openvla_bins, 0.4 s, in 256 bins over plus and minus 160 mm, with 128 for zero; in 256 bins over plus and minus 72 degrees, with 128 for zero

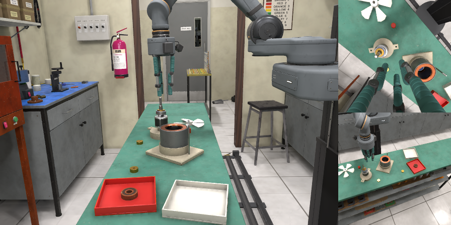R -21 -80 1045, 4 97 24, 99 -1 -12, 34. Base. Camera 1232, -3 -97 -24

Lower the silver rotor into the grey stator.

119 123 167 127 127 128 56 128 128 128
